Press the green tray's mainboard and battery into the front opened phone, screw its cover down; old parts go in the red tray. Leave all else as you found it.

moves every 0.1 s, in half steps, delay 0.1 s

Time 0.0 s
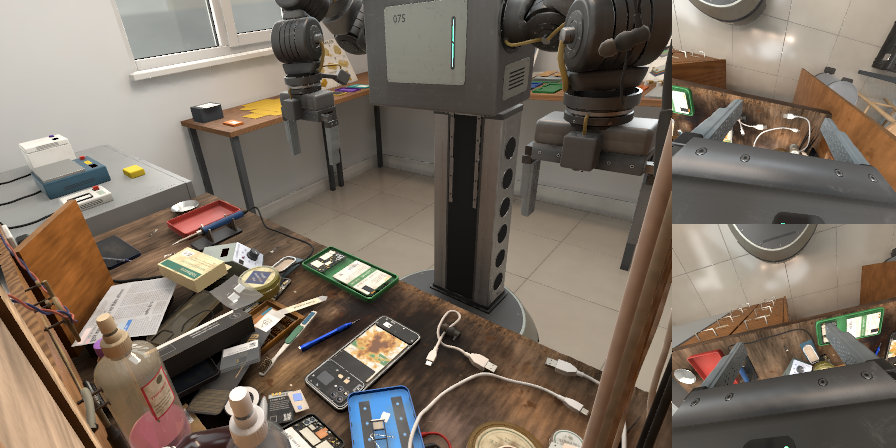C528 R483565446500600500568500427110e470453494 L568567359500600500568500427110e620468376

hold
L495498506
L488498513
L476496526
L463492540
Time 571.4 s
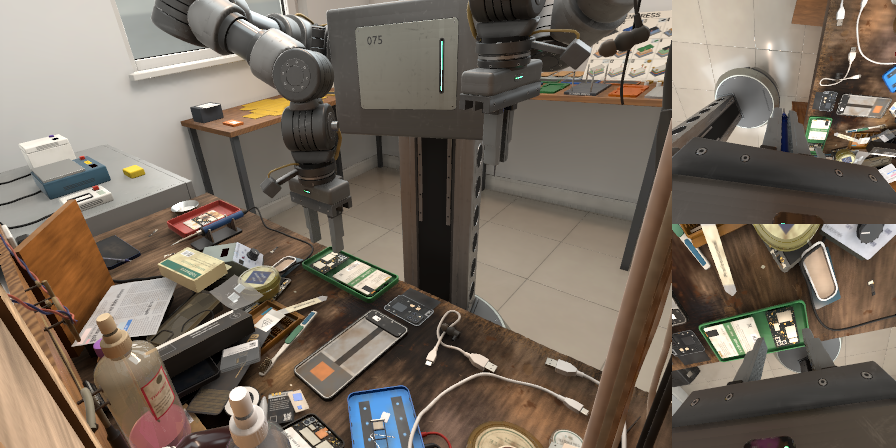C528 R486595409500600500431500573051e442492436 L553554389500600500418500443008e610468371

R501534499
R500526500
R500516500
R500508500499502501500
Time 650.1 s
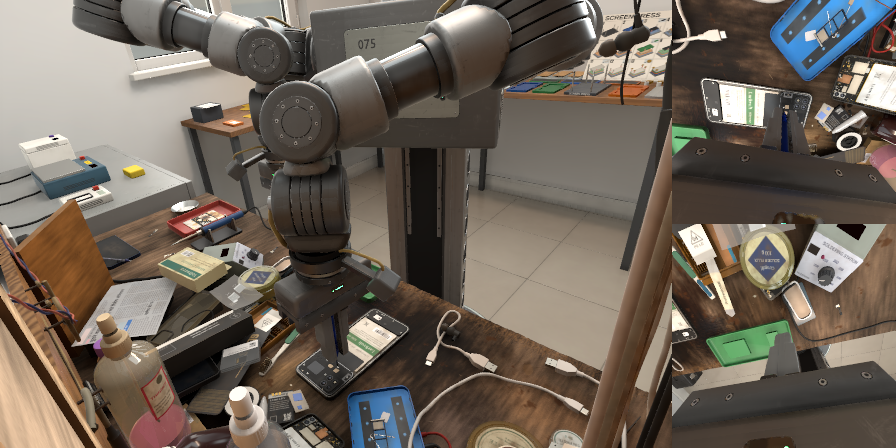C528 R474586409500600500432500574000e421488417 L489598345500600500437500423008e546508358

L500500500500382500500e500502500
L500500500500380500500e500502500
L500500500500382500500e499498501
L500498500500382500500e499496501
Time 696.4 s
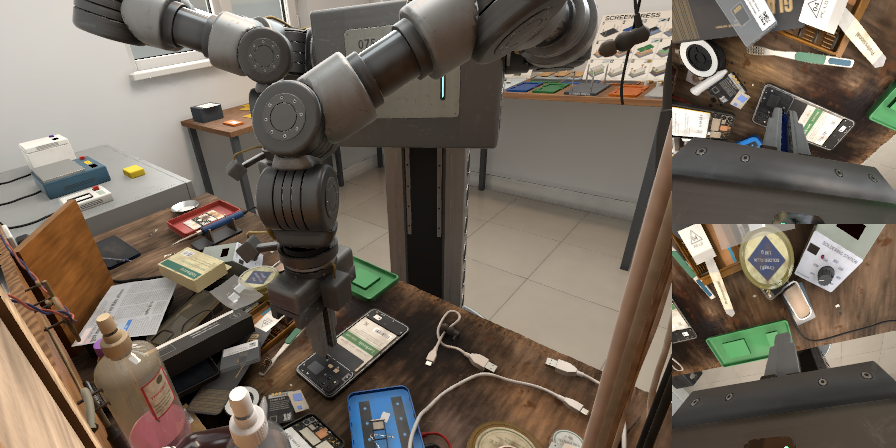C528 R474586409500600500432500574000e421488417 L486598349500600499574500567008e540501364

L500504500501572499500
L501504501500528500500
hold
hold
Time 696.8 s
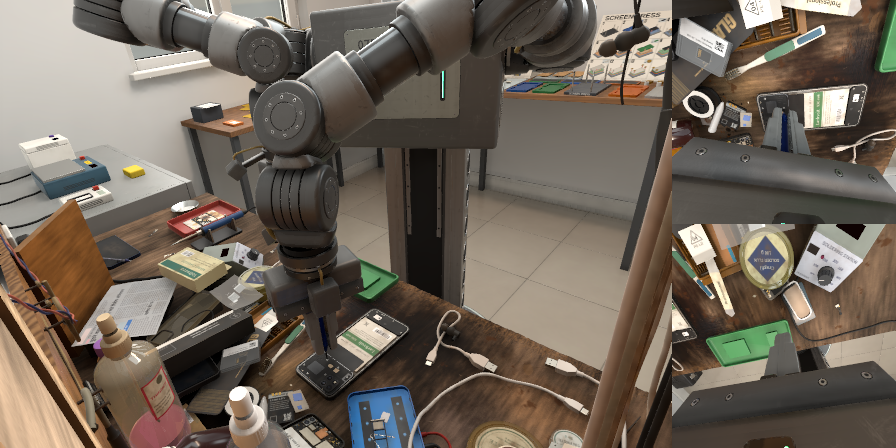C528 R474586409500600500432500574000e421488417 L486598349500600499592500540008e540499364

L500502500
L500498500501492499500
L500498500501452499500
L500498500500410500500
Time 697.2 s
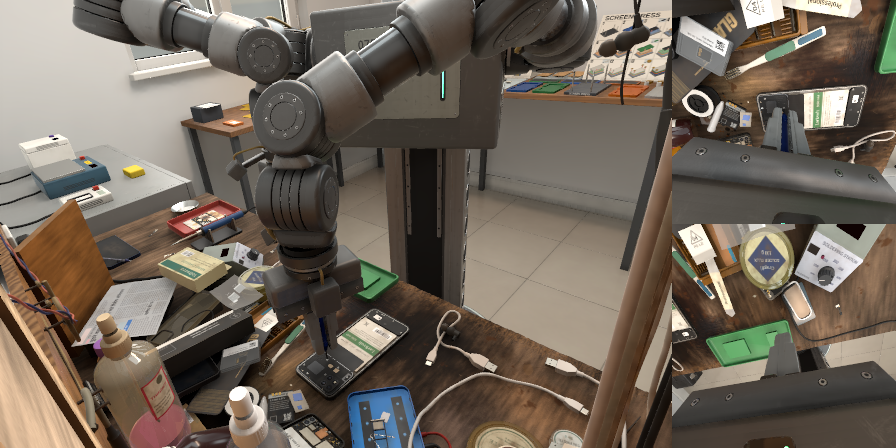C528 R474586409500600500432500574000e421488417 L486598349501600500590499544008e540499364

L500498500499386501500
L500500500500382500500
L500500500500382500500
L500500500500382500500
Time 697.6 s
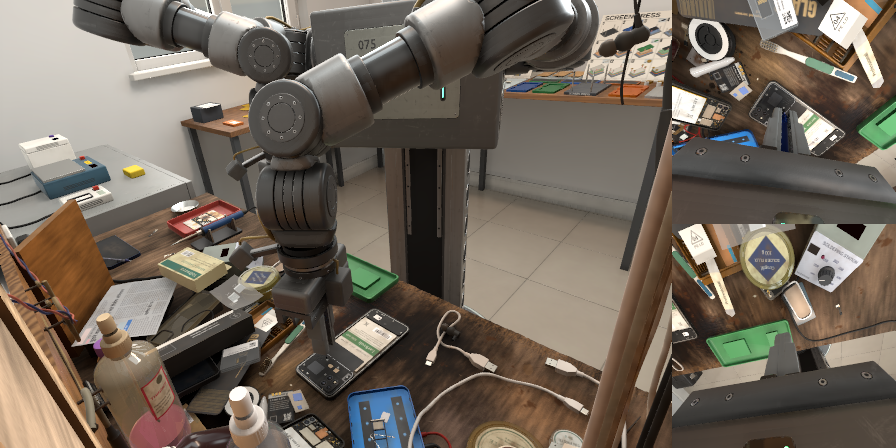C528 R474586409500600500432500574000e421488418 L486598349500600500521500598008e542506362

L500500500500382500500e507516493
L501500501500382500500
L501500501500382500500e501502499
L500500500500382500500e499496501
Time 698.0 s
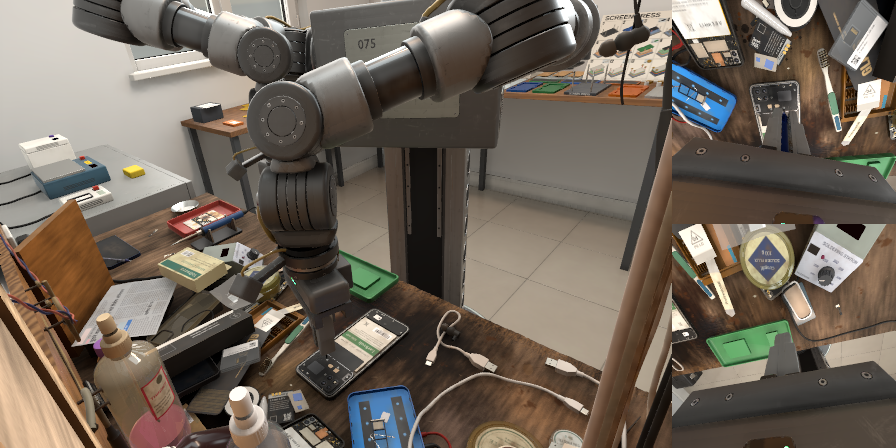C528 R474586409500600500432500574000e421488417 L486598349500600501450499586008e543509360

L499498499500382500500e499496501
L499500501500382500500e500500500
L501500501500382500500e500498500
L501500501500382500500e500500500
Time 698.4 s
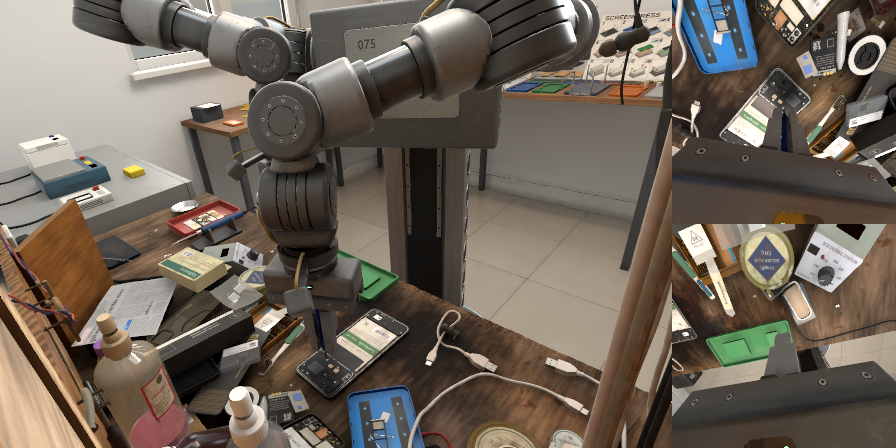C528 R474586409500600500432500574000e421488417 L485598349500600500402499520008e543508360

L500500500500382500500e501504499
L500500500500382500500e500500500
L501498499500382500500e499496501
L500500500500380500500e499498501
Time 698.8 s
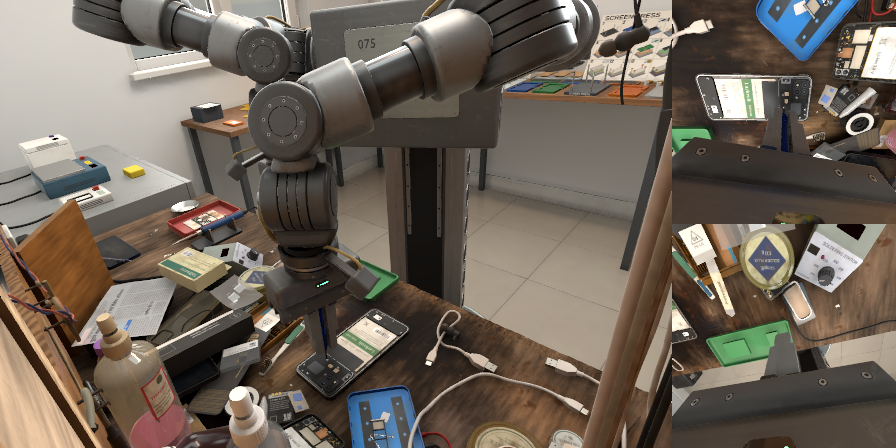C528 R474586409500600500432500574000e421488417 L486598349500600500426499432008e543508360

L500500500500380500500e500502500
L500500500500382500500e500500500
L500500500500384500500e500500500
L500500500501382501500e500500500
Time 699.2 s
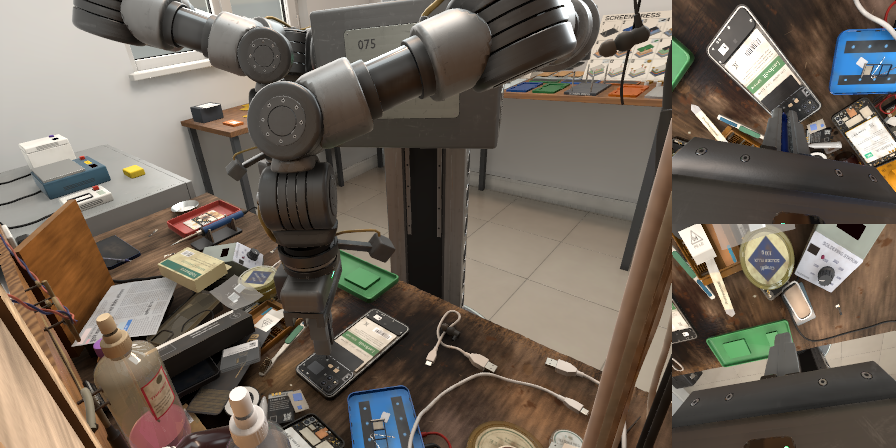C528 R474586409500600500432500574000e421488417 L486598349500600499502499400008e543508360

L501500501501380501500e500500500
L501500501500388500500
L500500500500428500500
L500504500
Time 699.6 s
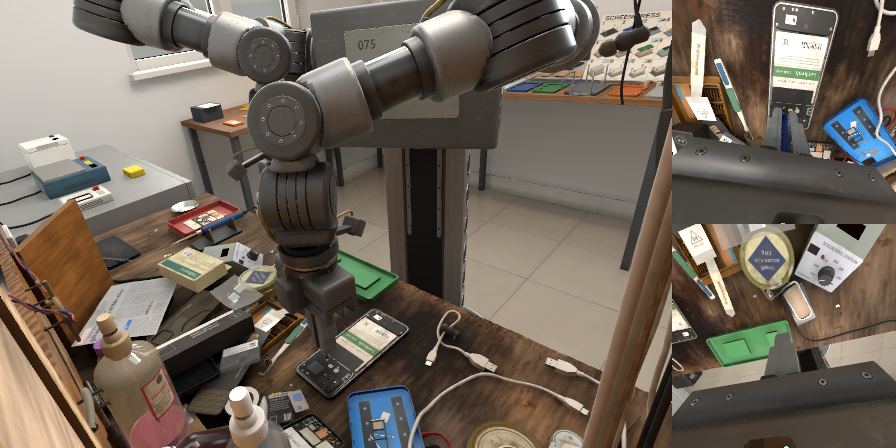C528 R474586409500600500432500574000e421488418 L486598349500600499565500424008e543509360

hold
L500502500500500500500
hold
hold
hold
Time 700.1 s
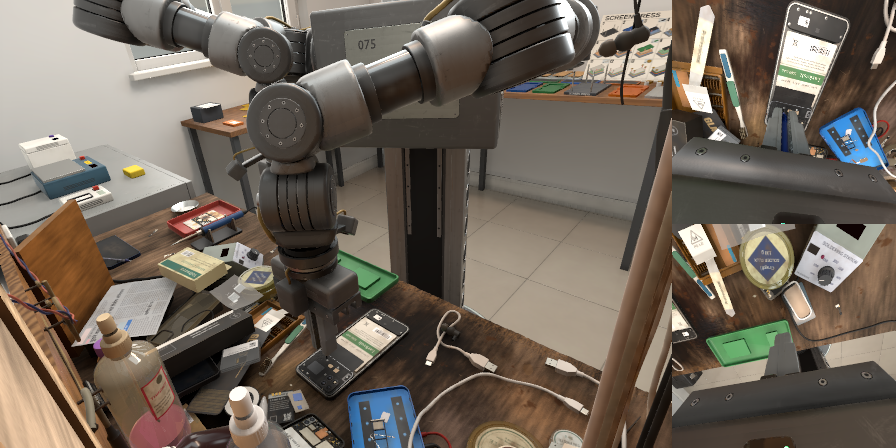C528 R474586409500600500432500574000e421488417 L486598349500600500569500428008e543510360

hold
hold
hold
L500502500500508500500
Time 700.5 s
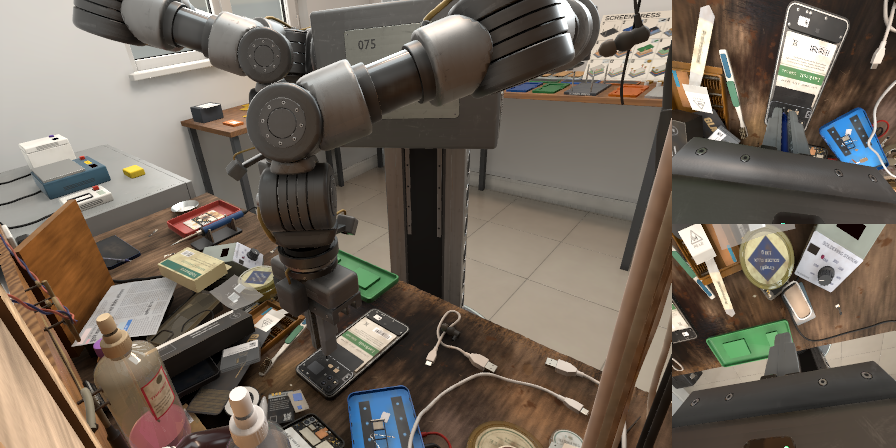C528 R474586409500600500432500574000e421488417 L486598349500600500569500428008e543510360

L500504500500516500500
L500504500500522500500
L500504500500530500500
L500504500500558500500e496484504
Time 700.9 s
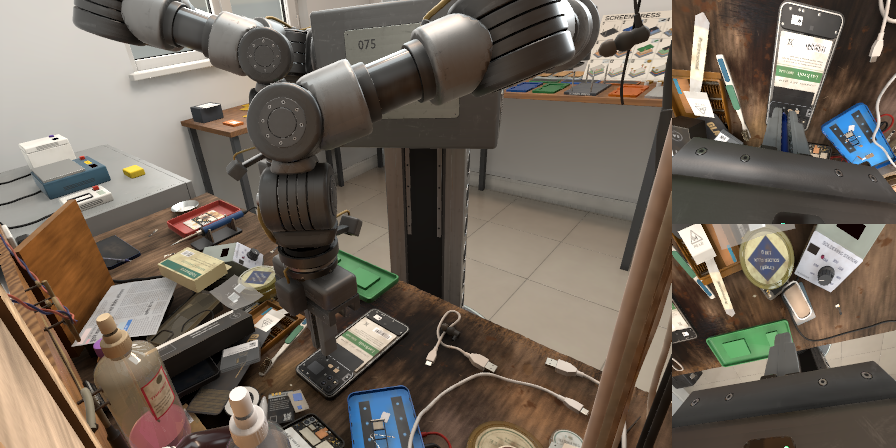C528 R474586409500600500432500574000e421488417 L486598349500600500562500422008e543510360

L500504500500590500500
L500504500500610500500
L500504500500612500500e493472510
L500504500500612500500
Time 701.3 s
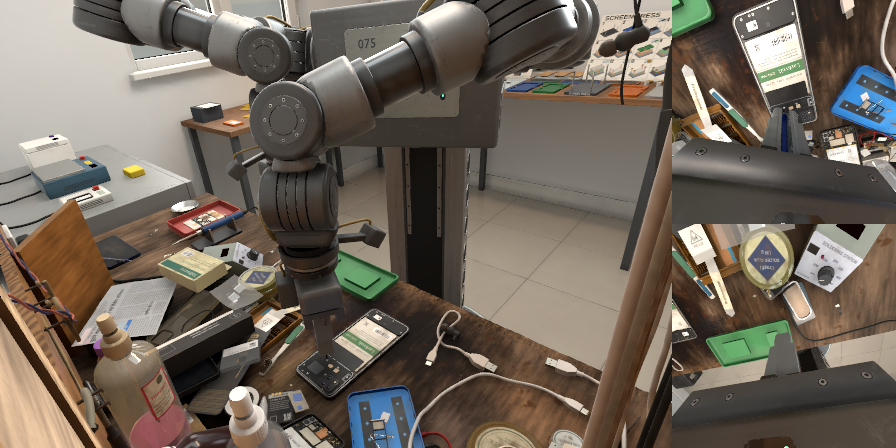C528 R474586409500600500432500574000e421488417 L486598349499600500512500401008e542506361

L500504500500612500500
L500504500500614500500e493488507
L500504500500614500500e497496503
L500504500500614500500e500502500
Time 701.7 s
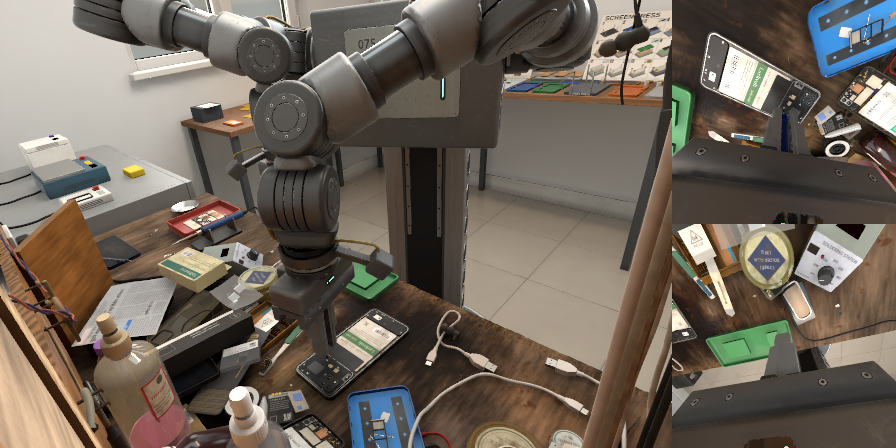C528 R474586409500600500432500574000e421488417 L486598349500600500438500421008e541501363

L500504500500612500500e500502500
L500504500500612500500e500502500
L500504500500606500500e501504499
L499504501500568500500
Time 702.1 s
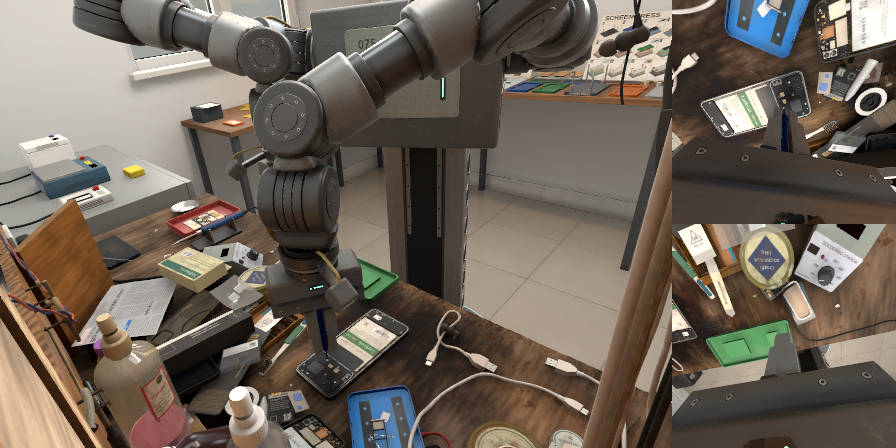C528 R474586409500600500432500574000e421488417 L486598349500600501401500489008e541501363

L499504501500528500500
hold
hold
hold
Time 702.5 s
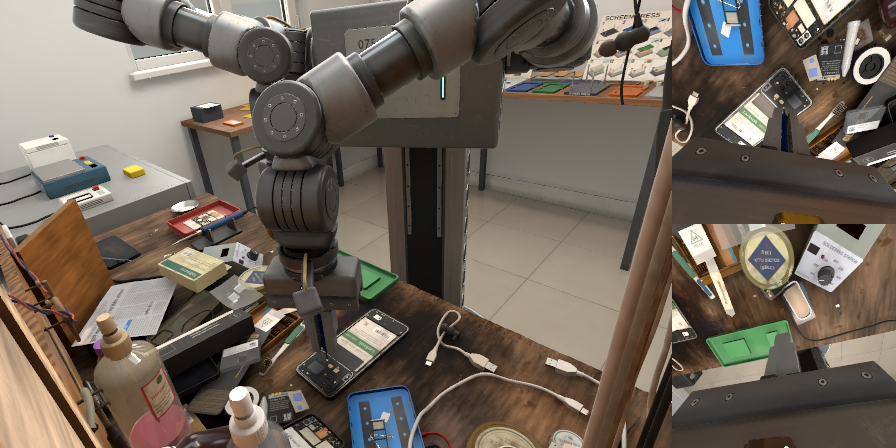C528 R474586409500600500432500574000e421488417 L486598349500600500402500519008e540501364

L500504500500548500500e503506497
L500504500500594500500
L500504500501616501500e500500500
L500504500501620501500e503504497
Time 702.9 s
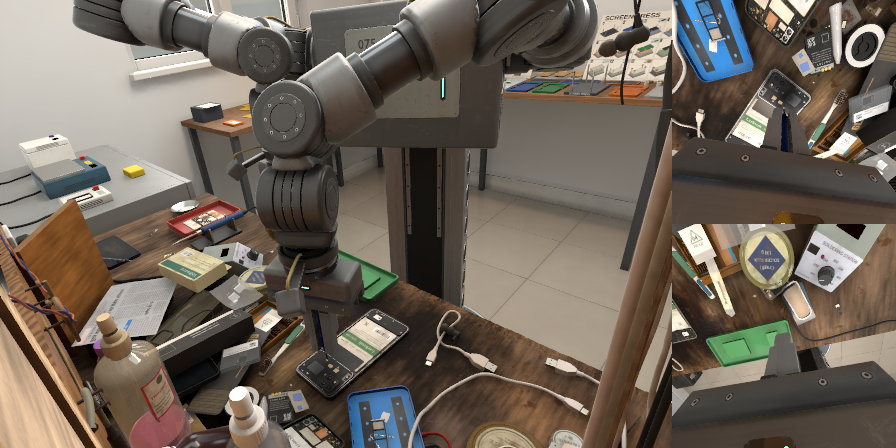C528 R474586409500600500432500574000e421488417 L486598349500600500412500548008e540501364

L500504500500620500500e504508496
L499504501500620500500e500502500
L500504503500618500500e500502500
L500504503500620500500e500500500
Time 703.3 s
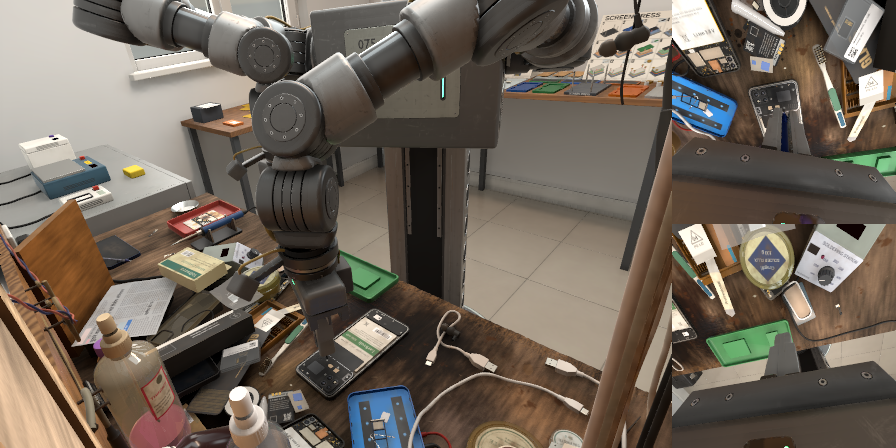C528 R474586409500600500432500574000e421488417 L486598349500600500478500597008e540501364

L500504500500620500500e500500500
L500504500501620499500e500504500
L500504500501618499500e501506499
L500504500500612500500
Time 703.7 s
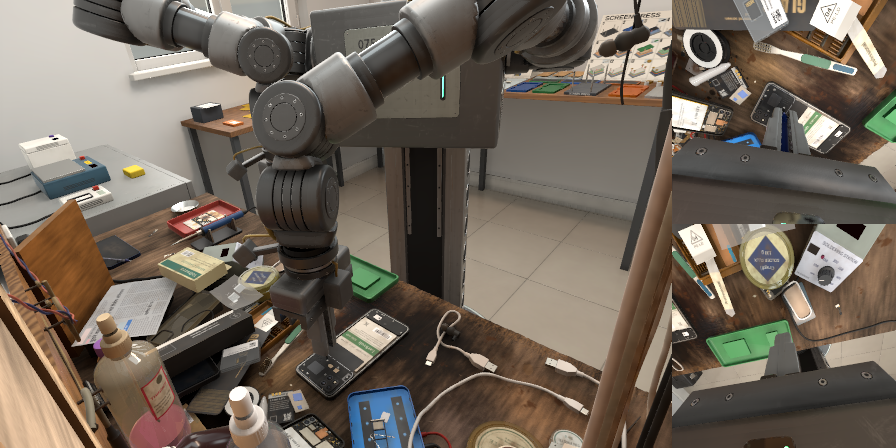C528 R474586409500600500432500574000e421488417 L486598349500600500566500575008e540501364

L500504500500574500500
L501504501500530500500
hold
hold
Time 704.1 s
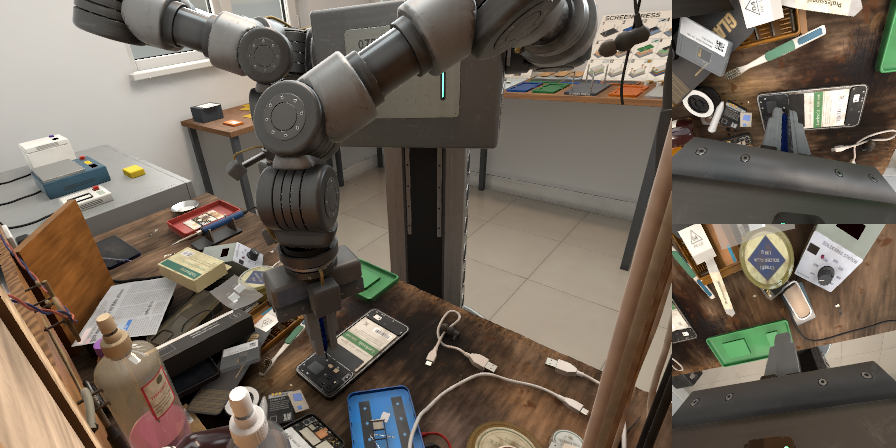C528 R474586409500600500432500574000e421488417 L486598349500600499592500540008e540499364

L500500500
L500498500501492499500
L500496500501452499500
L500496500500410500500
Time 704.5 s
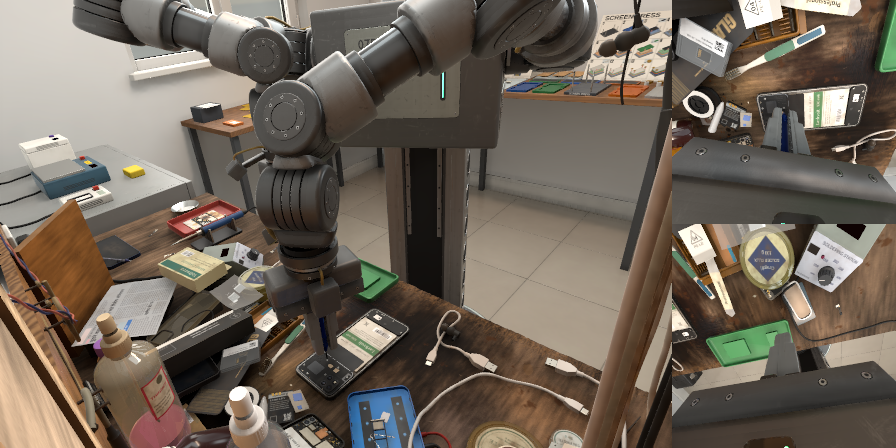C528 R474586409500600500432500574000e421488417 L486598349501600500590499544008e540500364

L500498500500386500500
L501500501500382500500
L500500500500380500500
L500500500500382500500
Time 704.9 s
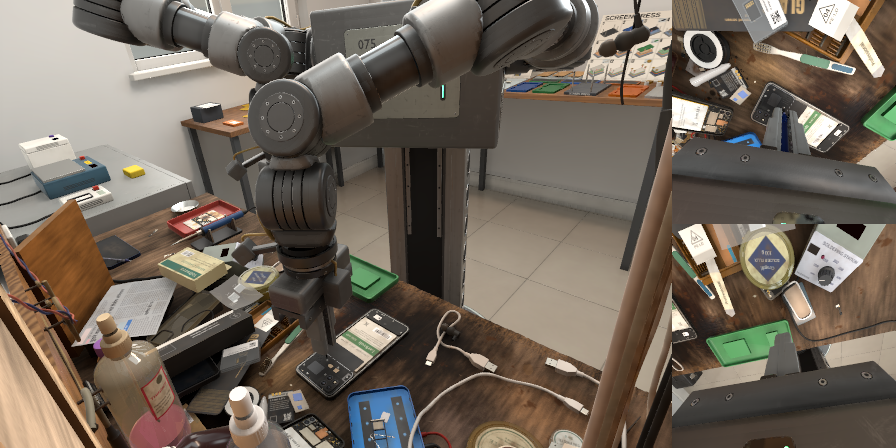C528 R474586409500600500432500574000e421488417 L486598349501600501541499591008e541505362

L500500500500382500500e507518493
L501500501499384499500e501504499
L501500501499384499500e500502500
L499500501500382500500e500500500
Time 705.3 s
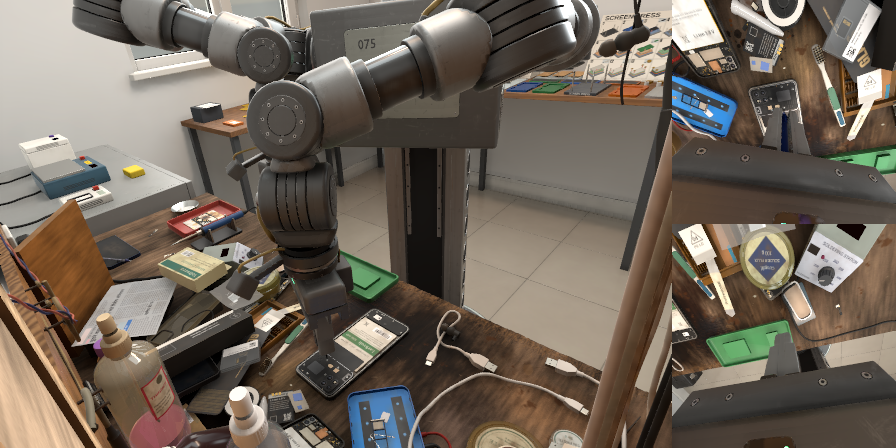C528 R474586409500600500432500574000e421488417 L486598349500600501459500591008e543508361

L500500500500382500500e500500500
L500500500500382500500e500500500
L500500500500382500500e501504499
L500500500500382500500e500498500
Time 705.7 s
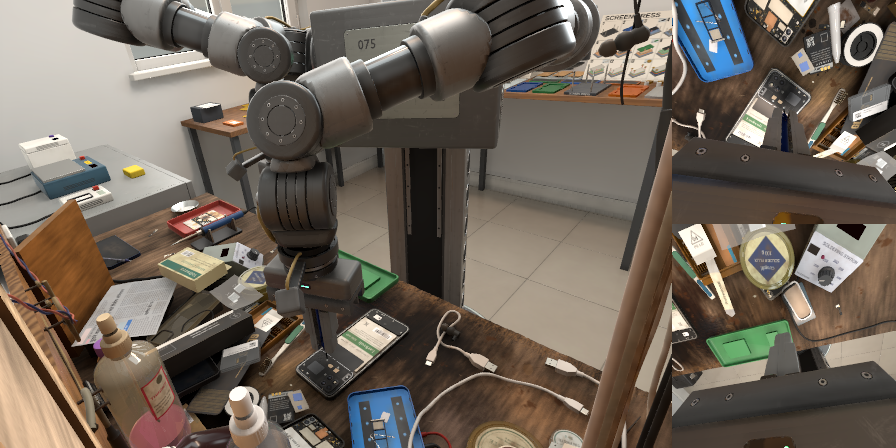C528 R474586409500600500432500574000e421488417 L486598349500600500405500530008e543509360

L500498500500382500500e499494501
L500500500500382500500e500500500
L500500500500382500500e500502500
L500500500500382500500e500500500
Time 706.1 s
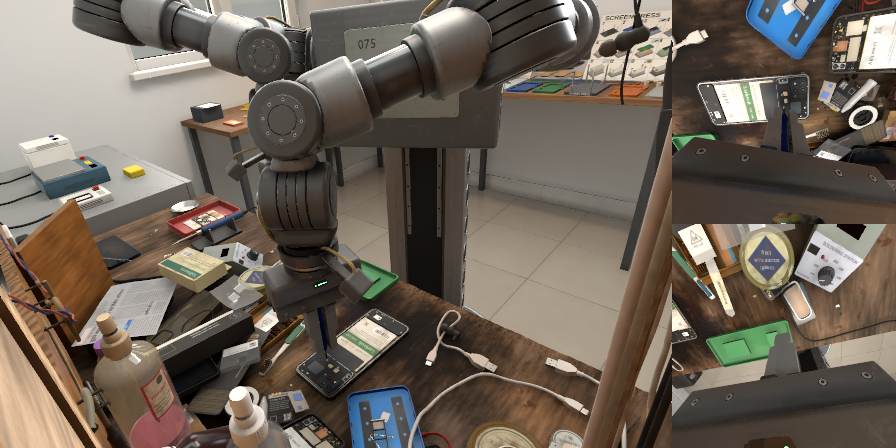C528 R474586409500600500432500574000e421488417 L486598349500600500414500449008e543508360

L500498500500382500500e500500500
L501500501500382500500e500500500
L501500501500382500500e499496501
L500500500500382500500e500500500
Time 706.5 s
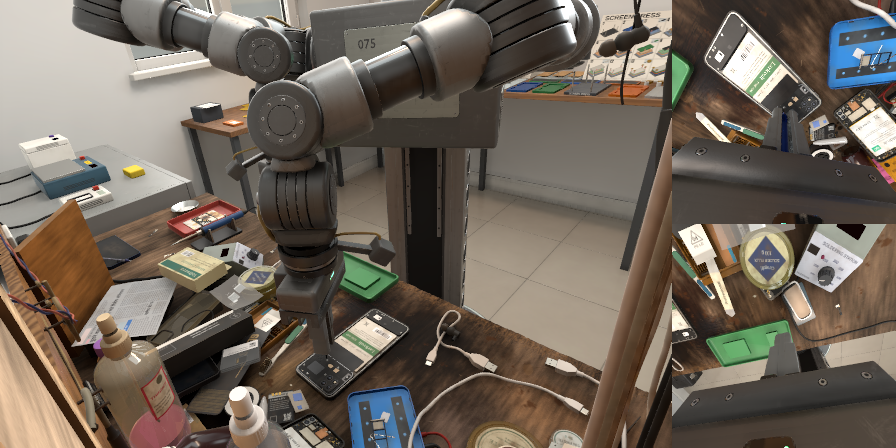C528 R474586409500600500432500574000e421488417 L486598349500600500481500402008e543509360

L500500500500382500500e500502500
L500500500500388500500e500502500
L500502500500428500500
L500504500500472500500e499496501
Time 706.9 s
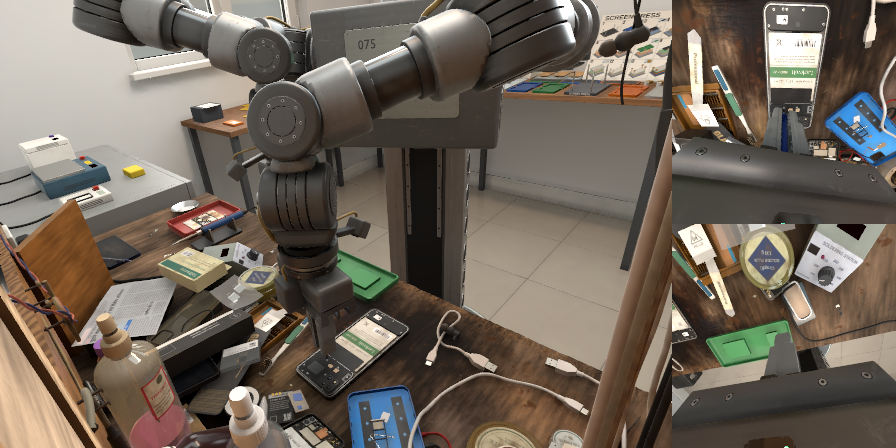C528 R474586409500600500432500574000e421488417 L486598349500600500559500419008e543509361

hold
L500504500500500500500
hold
hold
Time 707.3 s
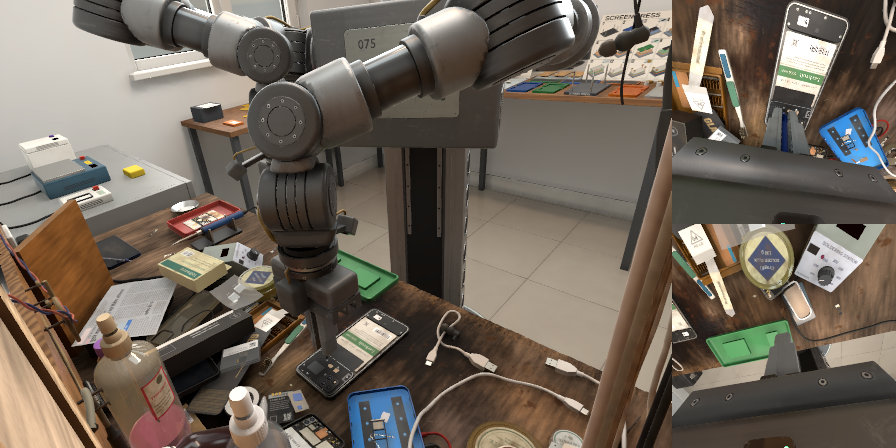C528 R474586409500600500432500574000e421488417 L486598349500600499569500428008e542508361

hold
L500504500500508500500
L500504500500516500500
L500504500500522500500
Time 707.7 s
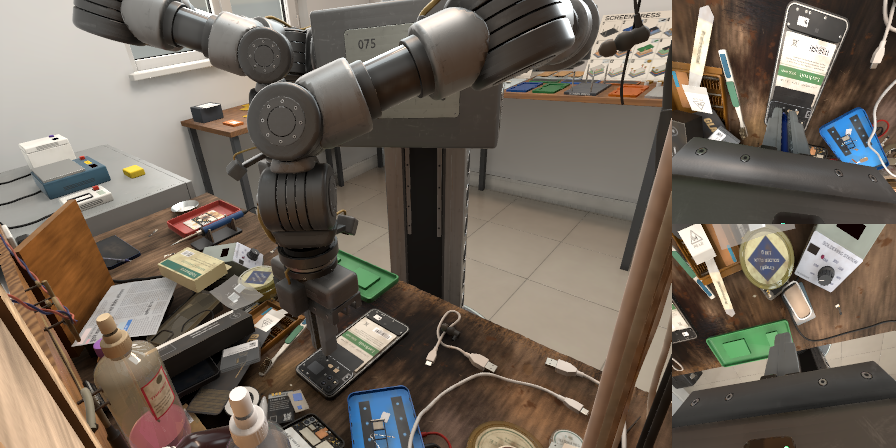C528 R474586409500600500432500574000e421488417 L486598349500600500568500427008e542508361

L500506500500530500500
L500506500500560500500
L500506500500590500500
L500506500500608500500e493472510
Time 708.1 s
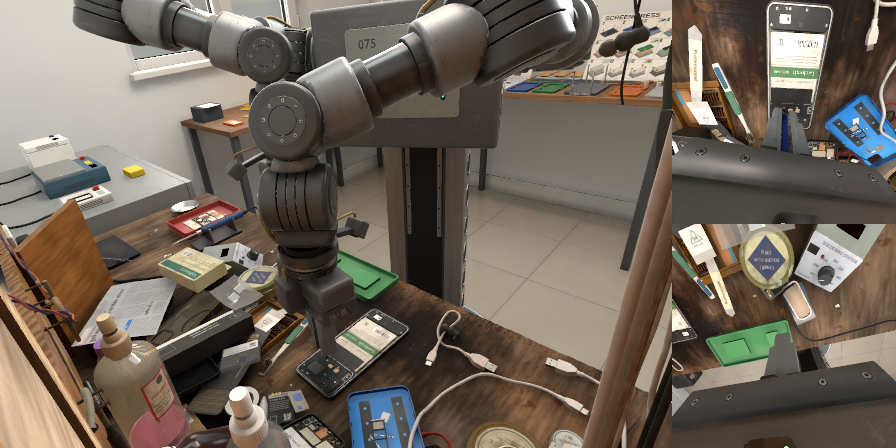C528 R474586409500600500432500574000e421488417 L486598349500600499548500412008e542507361

L500506500500612500500
L500506500500612500500
L500506500500614500500e496494504
L500506500500614500500e497504500
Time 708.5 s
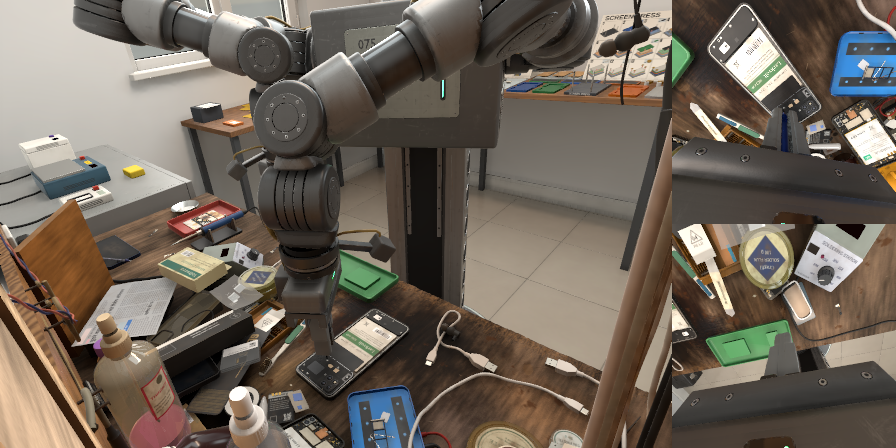C528 R474586409500600500432500574000e421488417 L486598349499600500464499407008e541501363

L500506500500612500500e500508497
L500506500500612500500e499506499
L500506500500612500500e496504502
L499506501500614500500e500504500
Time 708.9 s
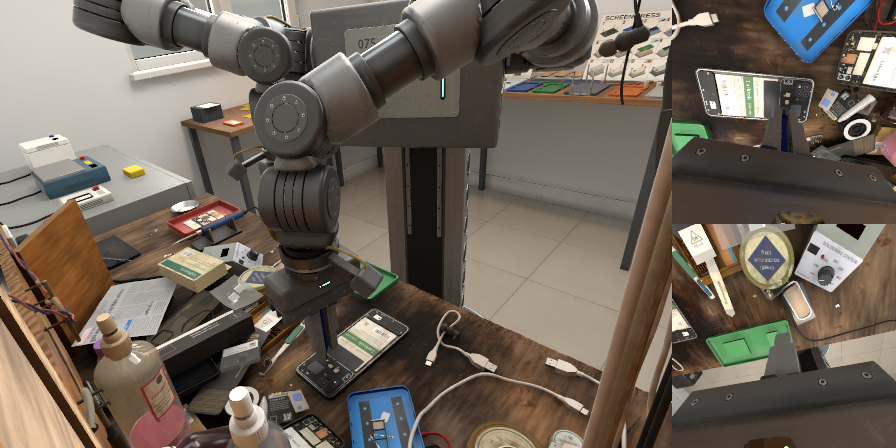C528 R474586409500600500432500574000e421488417 L486598349500600500408500460008e541501363

L499506501500606500500e503508497
L500506500500568500500
L500506500500528500500
hold
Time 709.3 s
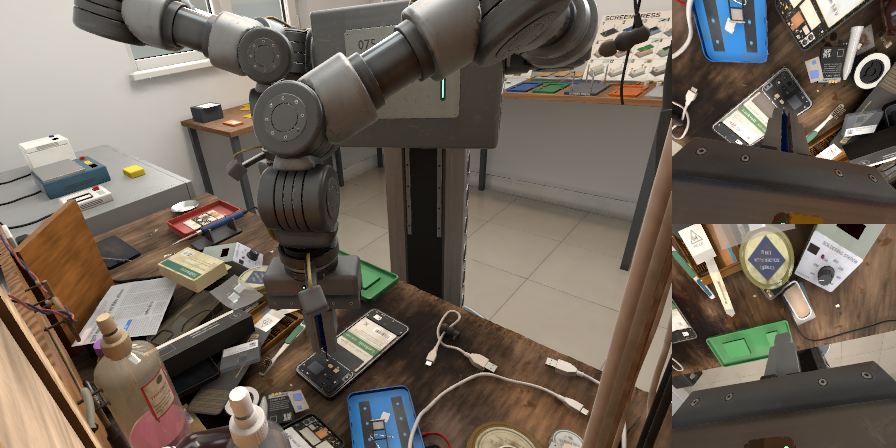C528 R474586409500600500432500574000e421488417 L486598349500600500401500517008e541501363

hold
hold
hold
hold
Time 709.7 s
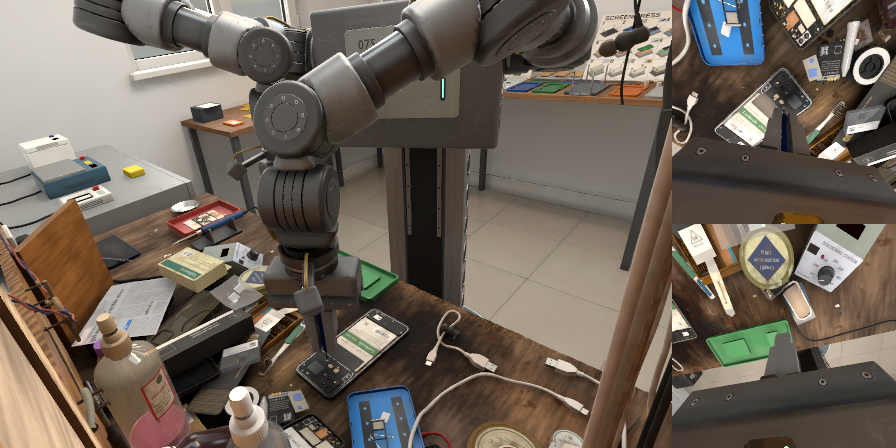C528 R474586409500600500432500574000e421488417 L486598349500600500402500519008e541501363

hold
L499504501501548499500e499502501
L499506501501594499500e499502501
L500506500500618500500e500500500
